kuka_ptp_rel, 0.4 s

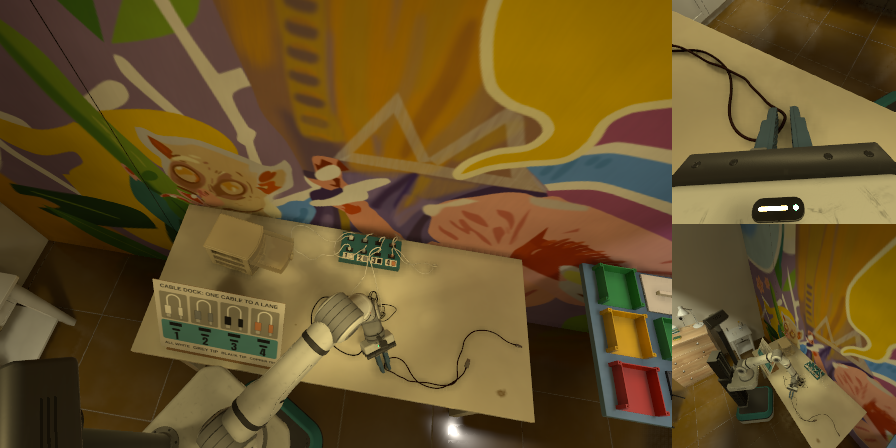R joints 7 60 99 -58 57 -23, 514 -219 762, -32 -67 -67, -90 43 0, 14. Torso joints 511. Base. Camera 173 -166 2194, 41 26 -87, 62 -78 6

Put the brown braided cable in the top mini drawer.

PTP_REL {A1 -0.23, A2 -1.37, A3 1.90, A4 -3.18, A5 -0.75, A6 -0.10}
